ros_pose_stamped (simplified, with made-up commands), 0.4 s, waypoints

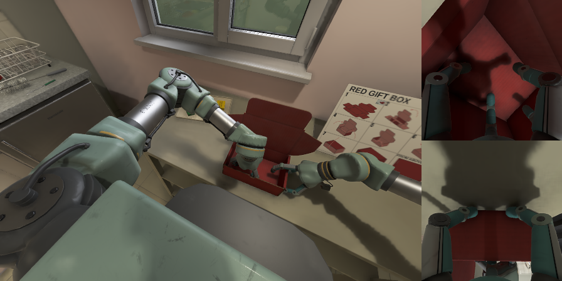R 455 -101 23, -2 57 -82, -89 37 27, 64, tips 0 -37 145, 32 19 145, -40 23 147. L 445 39 26, 32 -5 -95, 93 -20 32, 80, tips 0 50 146, 43 -25 147, -37 -24 146. Base. Head 27 52. Camera 87 34 596, 55 29 -78, 46 -89 0
right_pose: {position: {x: 0.4546, y: -0.1011, z: 0.0232}, orientation: {x: -0.500, y: 0.813, z: 0.259, w: 0.148}}
right_gripper: {position: 0.0643}
right_thumb: {thumb_x: 0.0000, thumb_y: -0.0369, thumb_z: 0.1449}
right_index: {index_x: 0.0318, index_y: 0.0189, index_z: 0.1446}
right_middle: {middle_x: -0.0403, middle_y: 0.0234, middle_z: 0.1471}
left_pose: {position: {x: 0.4451, y: 0.0392, z: 0.0259}, orientation: {x: 0.766, y: 0.622, z: 0.107, w: 0.121}}
left_gripper: {position: 0.0802}
left_thumb: {thumb_x: 0.0000, thumb_y: 0.0505, thumb_z: 0.1464}
left_index: {index_x: 0.0428, index_y: -0.0250, index_z: 0.1468}
left_middle: {middle_x: -0.0371, middle_y: -0.0241, middle_z: 0.1461}
base: {forward: 0.0000, left: 0.0000, turn_left: 0.000}
head: {pan: 0.479, tilt: 0.901}

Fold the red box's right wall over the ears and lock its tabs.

right_pose: {position: {x: 0.4532, y: -0.1003, z: 0.0401}, orientation: {x: -0.515, y: 0.841, z: 0.148, w: 0.078}}
right_gripper: {position: 0.0964}
right_thumb: {thumb_x: 0.0000, thumb_y: -0.0553, thumb_z: 0.1440}
right_index: {index_x: 0.0566, index_y: 0.0335, index_z: 0.1461}
right_middle: {middle_x: -0.0399, middle_y: 0.0233, middle_z: 0.1463}
left_pose: {position: {x: 0.4454, y: 0.0394, z: 0.0102}, orientation: {x: 0.762, y: 0.627, z: 0.106, w: 0.127}}
left_gripper: {position: 0.0903}
left_thumb: {thumb_x: 0.0000, thumb_y: 0.0509, thumb_z: 0.1466}
left_index: {index_x: 0.0372, index_y: -0.0354, index_z: 0.1473}
left_middle: {middle_x: -0.0498, middle_y: -0.0301, middle_z: 0.1481}
base: {forward: -0.0001, left: -0.0004, turn_left: 0.000}
head: {pan: 0.479, tilt: 0.897}
